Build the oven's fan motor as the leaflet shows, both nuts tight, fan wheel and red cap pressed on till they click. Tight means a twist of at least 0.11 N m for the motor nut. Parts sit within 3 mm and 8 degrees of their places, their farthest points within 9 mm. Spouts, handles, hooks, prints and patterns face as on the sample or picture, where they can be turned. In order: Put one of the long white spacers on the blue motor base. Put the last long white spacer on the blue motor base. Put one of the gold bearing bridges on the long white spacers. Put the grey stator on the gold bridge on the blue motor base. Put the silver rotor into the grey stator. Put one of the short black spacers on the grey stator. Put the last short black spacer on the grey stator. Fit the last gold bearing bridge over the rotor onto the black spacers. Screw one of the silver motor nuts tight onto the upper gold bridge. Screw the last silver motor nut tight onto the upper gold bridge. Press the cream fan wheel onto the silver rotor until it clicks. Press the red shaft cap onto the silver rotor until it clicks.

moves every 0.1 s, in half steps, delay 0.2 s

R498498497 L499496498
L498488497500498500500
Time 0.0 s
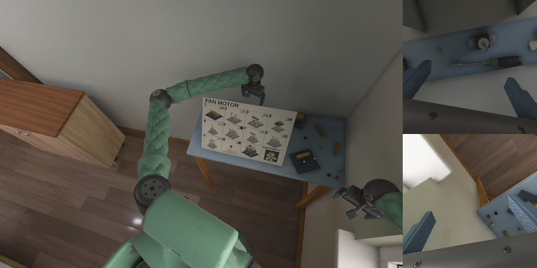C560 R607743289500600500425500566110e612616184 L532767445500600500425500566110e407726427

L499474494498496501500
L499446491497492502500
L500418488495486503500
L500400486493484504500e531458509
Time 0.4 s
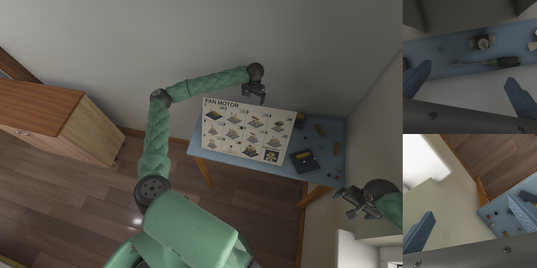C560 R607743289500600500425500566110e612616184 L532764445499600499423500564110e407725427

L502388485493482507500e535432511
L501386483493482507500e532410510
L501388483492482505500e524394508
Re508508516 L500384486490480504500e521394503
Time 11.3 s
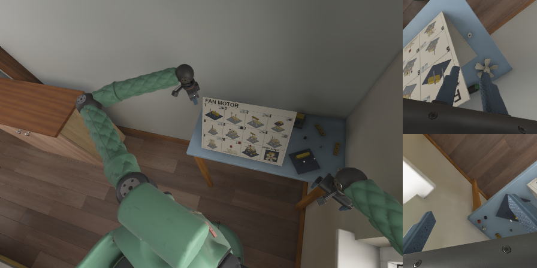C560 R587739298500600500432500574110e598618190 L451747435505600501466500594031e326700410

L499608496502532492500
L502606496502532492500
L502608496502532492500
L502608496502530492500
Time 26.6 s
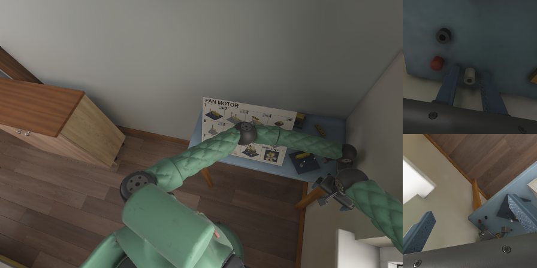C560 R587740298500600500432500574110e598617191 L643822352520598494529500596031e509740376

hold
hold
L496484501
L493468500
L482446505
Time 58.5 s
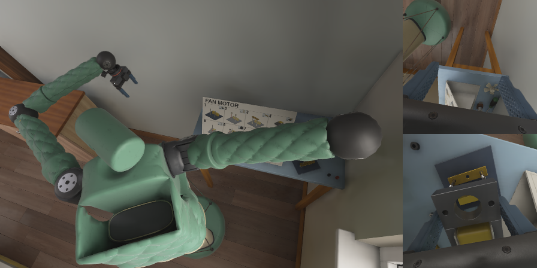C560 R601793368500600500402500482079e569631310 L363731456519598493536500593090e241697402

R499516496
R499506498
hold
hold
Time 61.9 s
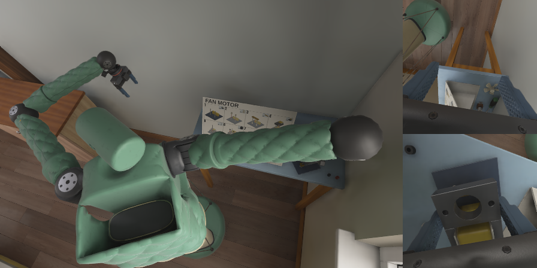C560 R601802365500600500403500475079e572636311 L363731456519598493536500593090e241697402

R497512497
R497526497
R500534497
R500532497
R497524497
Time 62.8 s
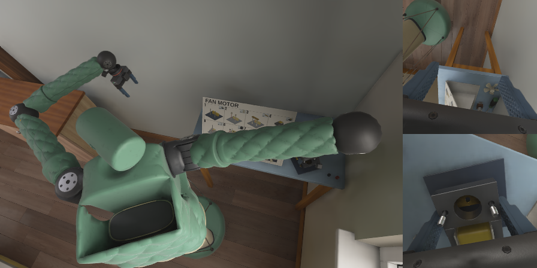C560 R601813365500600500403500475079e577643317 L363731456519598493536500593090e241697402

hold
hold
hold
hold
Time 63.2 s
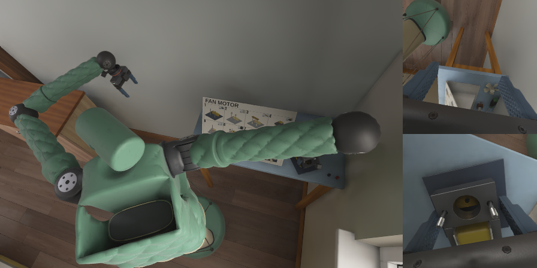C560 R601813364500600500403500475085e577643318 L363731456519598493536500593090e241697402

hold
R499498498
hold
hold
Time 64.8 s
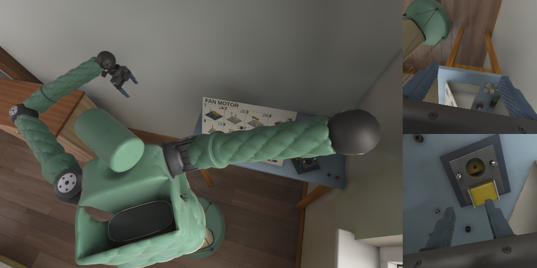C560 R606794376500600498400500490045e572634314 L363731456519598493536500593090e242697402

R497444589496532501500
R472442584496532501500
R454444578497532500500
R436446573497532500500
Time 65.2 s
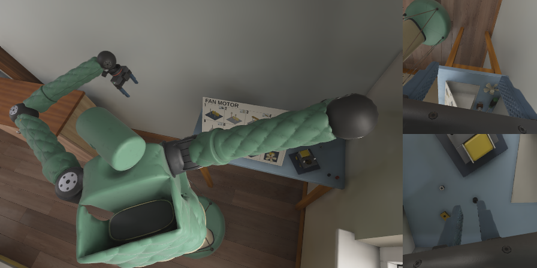C560 R609784396499600495401499513023e572632324 L363732456519598493536500593090e241697402

R425450563496530501500
R419454556497530503500e482472550
R413456552497532503500
R409462551497532503500
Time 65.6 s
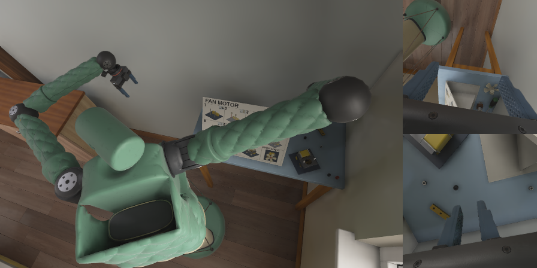C560 R595773411497600492406500535023e569626333 L363732456519598493536500593090e241697402

R404468550497532503500
R402480549497530503500
R401490550498532504500e490494566
R402504549498532504500
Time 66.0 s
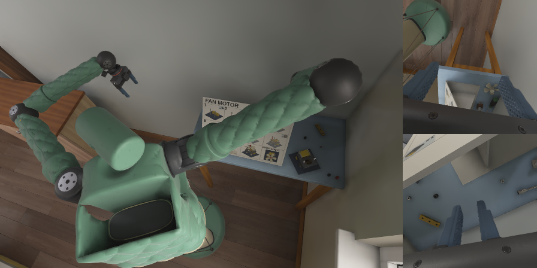C560 R576766422494599490417500556023e564619341 L363731456519598493536500593090e242697402

R402516546498530504500
R401528544497532505500
R401536541498532504500e500522589
R406542537498532504500e496524595
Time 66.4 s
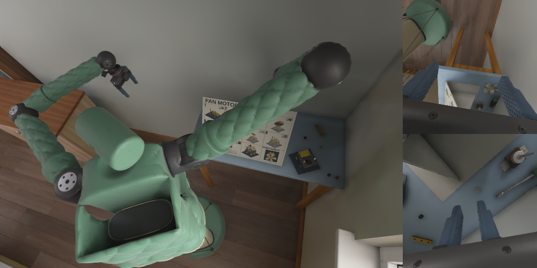C560 R556769433489599490432500573023e561617354 L363732456519598493536500593090e242697402

R406546537498532504500e496532598
R408548536498532504500e496538595
R415544535501528504500e492536590
R430540528501524504500
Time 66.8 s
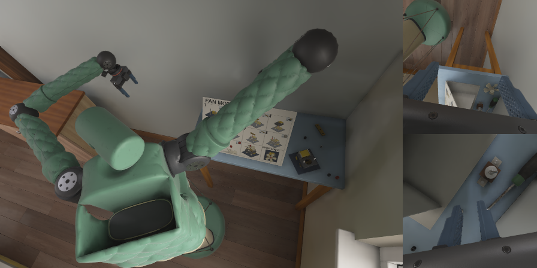C560 R536778442485598491451501587023e559620372 L363732456519598493536500593090e242697402

R447536518500520503500
R471528509500514503500
R488520502
R497508497501502502500
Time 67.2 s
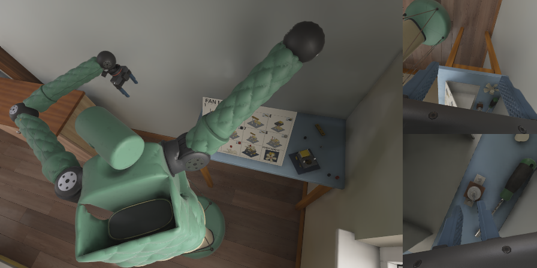C560 R523787448481598493466500594023e557625387 L363732456519598493536500593090e242697402

hold
hold
hold
hold
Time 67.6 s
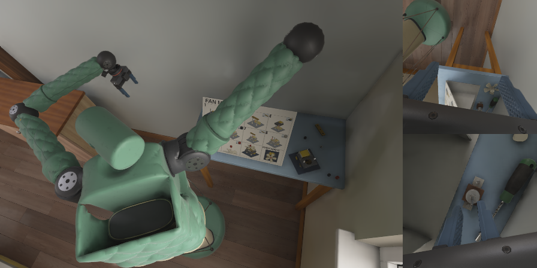C560 R522790448480598493468500595023e557627389 L363731456519598493536500593090e242697402

hold
R499512498
R500530497
R500550497
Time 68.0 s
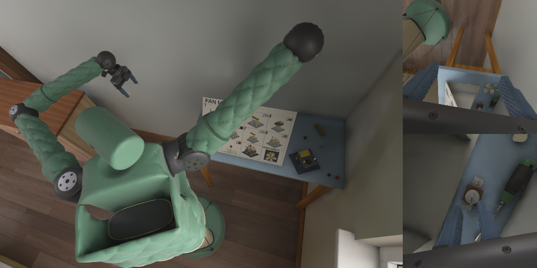C560 R522790448480598493468500595023e557627389 L363732456519598493536500593090e242697402

R500558500e501550560
R498562501500500497500e498552562
R497556500e501550551
R497542497e506542535
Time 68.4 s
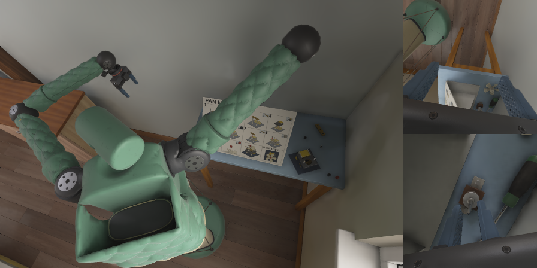C560 R522801449480598493468500595023e558634396 L363731456519598493536500593090e242697402

R499522496e504532526
R499508496e503522516
Re503516510
hold
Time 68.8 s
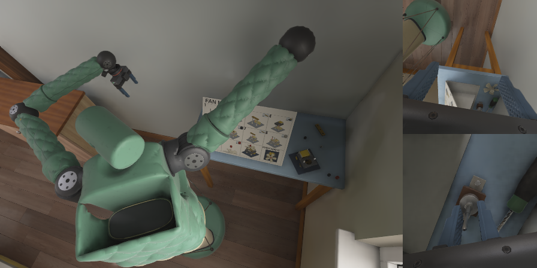C560 R522809449481598493468500595023e558641403 L363731456519598493536500593090e241697402

R497496497500500500477
hold
hold
hold
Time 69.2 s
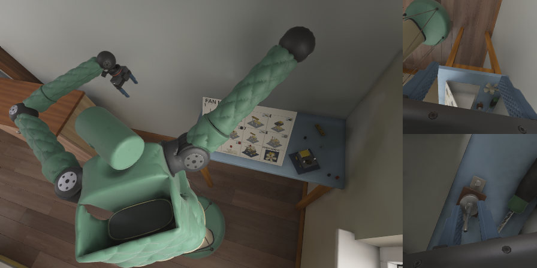C560 R522809449481598493468500595015e558641404 L363731456519598493536500593090e242697402

hold
hold
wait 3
R500482497
R500466497
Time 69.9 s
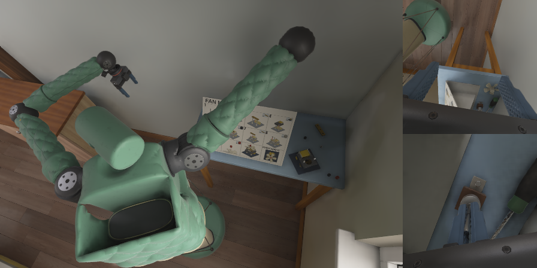C560 R522809449481598493468500595005e558641404 L363731456519598493536500593090e242697402

R503442495e500472472
R509428492e501462457
R534434484e514472446
R559448477e525486437
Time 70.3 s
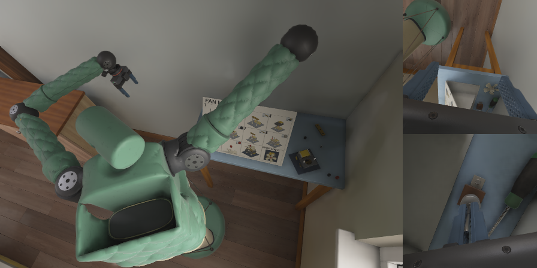C560 R523802449481598494468500595005e558637399 L363732456519598493536500593090e241697402

R581466468e531500437
R594474465e529504439
R601476465e528504440
R597478463e523504447
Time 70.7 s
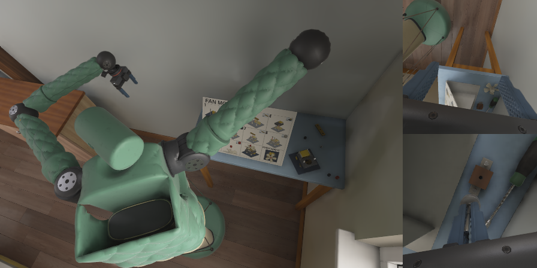C560 R536792444481598494468500595005e562630384 L363731456519598493536500593090e242697402

R598474461e519502448
R593472458e514502452
R592468454e511500451
R591466449500500500500e511498451
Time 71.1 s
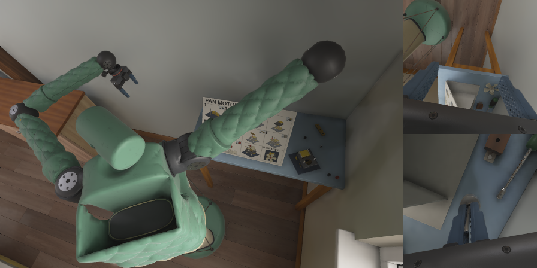C560 R557788437481598494468500595005e567629369 L363731456519598493536500593090e241697402

R581462447
R575460447
R557464449
R542466454
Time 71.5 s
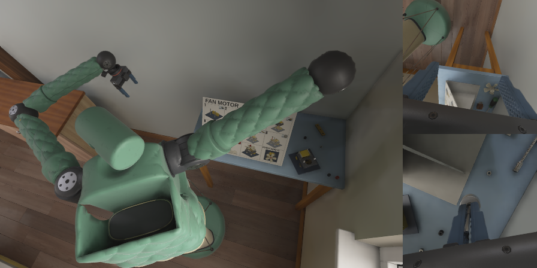C560 R576781426480598494468500595005e568627356 L363731456519598493536500593090e241697402

R526470460
R520472459
R528472443e491486474
R535472421
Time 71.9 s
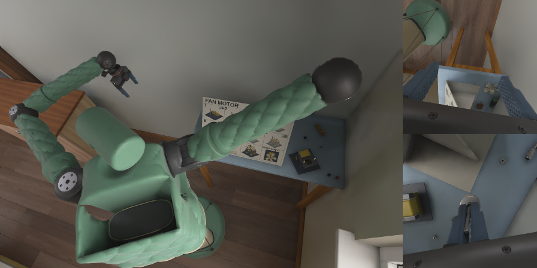C560 R584775417480598494468500595005e567623347 L363731456519598493536500593090e241697402

R536480404
R536488397
R532500395e495496460
R526508394
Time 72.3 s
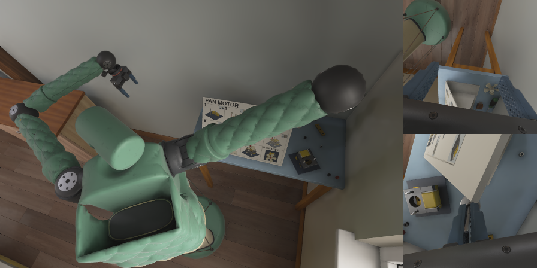C560 R591771401480598494468500595005e564619336 L363731456519598493536500593090e242697402

R523514397
R523516400
R521518401
R519520408e505510475
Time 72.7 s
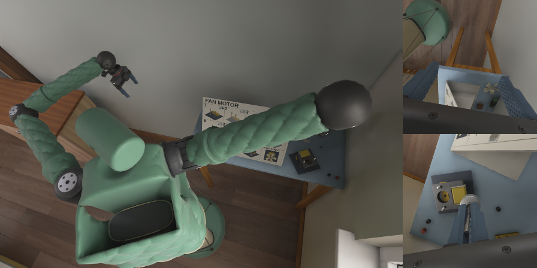C560 R597774379480598494468500595005e562618324 L363731456519598493536500593090e242697402

R514530430
R508538459
R502536480
R499522493
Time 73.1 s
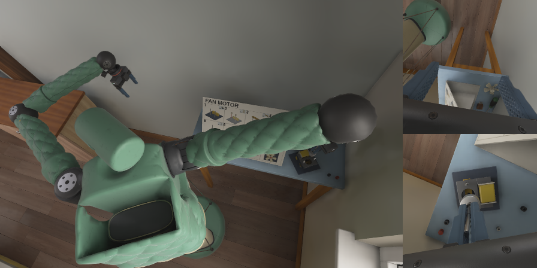C560 R601780363480598494468500595005e563620316 L363731456519598493536500593090e242697402

R499510498
hold
hold
hold
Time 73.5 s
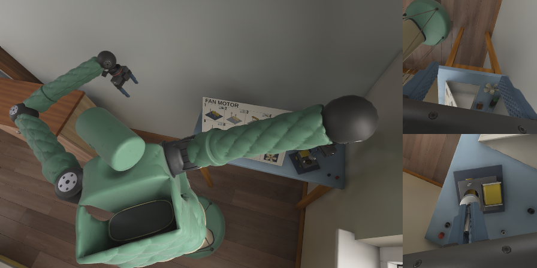C560 R602785362480598493468500595005e566624317 L363732456519598493536500593090e242697402

hold
hold
R500508500
R501520502
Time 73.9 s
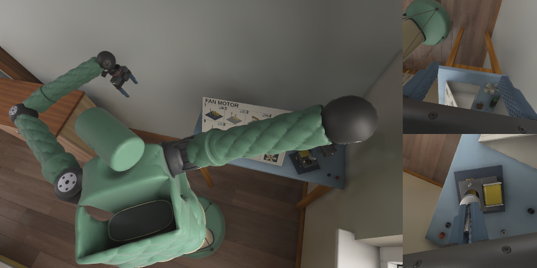C560 R601785362481598493468500595005e566624317 L363731456519598493536500593090e242697402

R500536500
R499544498
R497546497
R497542497
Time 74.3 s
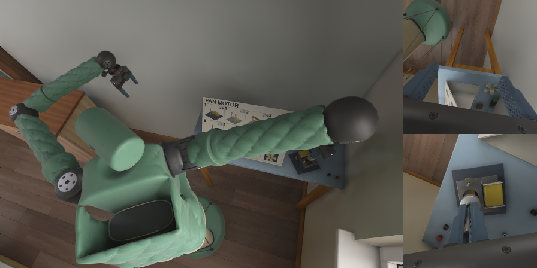C560 R602791362480598493468500595005e568627319 L363731456519598493536500593090e242697402

R497530497
R497518497
R499506496
hold
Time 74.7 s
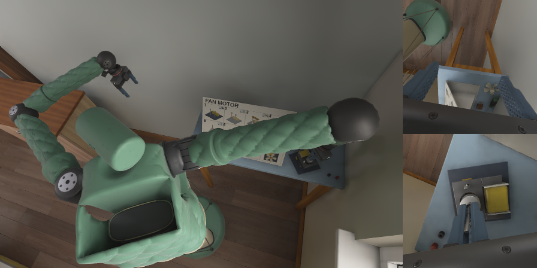C560 R602800362480598493468500595005e573633322 L363731456519598493536500593090e241697402

hold
hold
R500500497
R500504497
R499506498
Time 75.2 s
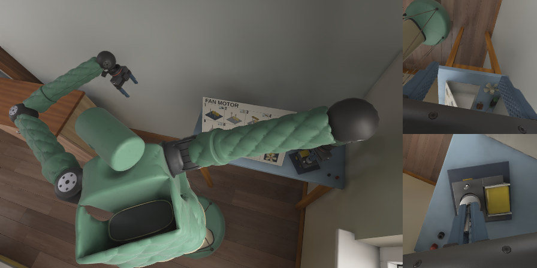C560 R602800362481598493468500595005e573634322 L363731456519598493536500593090e241697402

R497506497
R497506497
R497508497
R499506498
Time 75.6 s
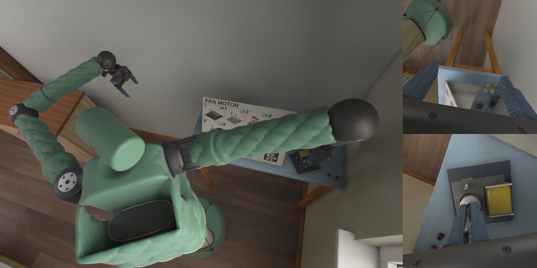C560 R602802362481598493468500595005e574636323 L363731456519598493536500593090e242697402

R499506498
R499506498
R497508497
R497506497e506510519
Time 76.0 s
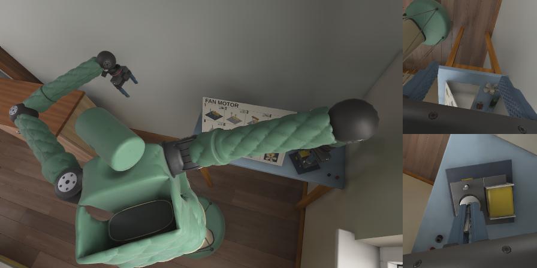C560 R602805362481598493468500595005e575637323 L363731456519598493536500593090e242697402

R499504498500500500510e506508519
R499500498500500500508
hold
hold
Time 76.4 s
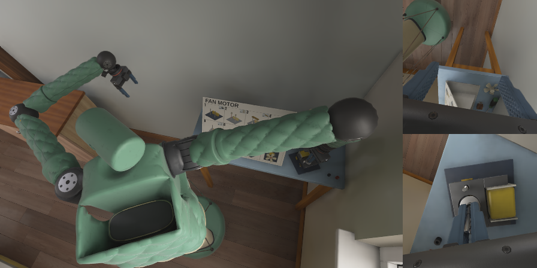C560 R602806362480598493468500595005e576638325 L363731456519598493536500593090e242697402

hold
hold
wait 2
R497484497
R497466497
